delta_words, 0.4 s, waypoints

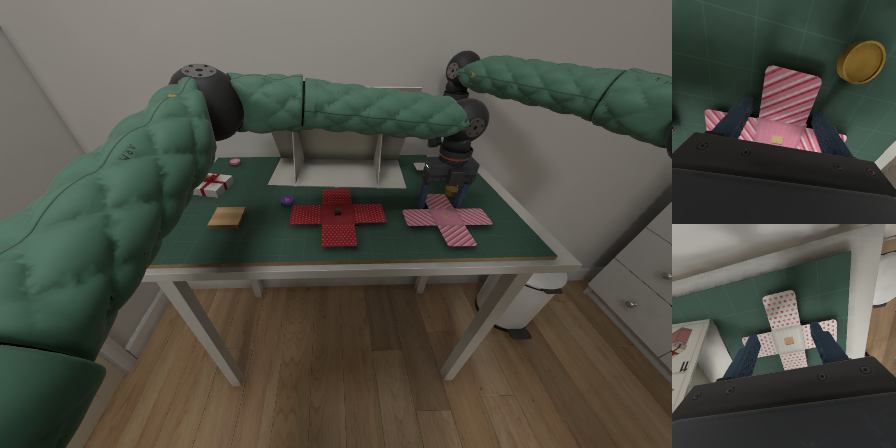R 351 326 815, -1 100 0, 100 1 3, 70. L 272 381 548, 0 100 0, 100 0 2, 83. Base. Head -1 39. Camera 414, 0 64 77, 100 0 0

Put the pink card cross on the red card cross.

R right 0 L right 0 tipaway 0 close 23 B500500500
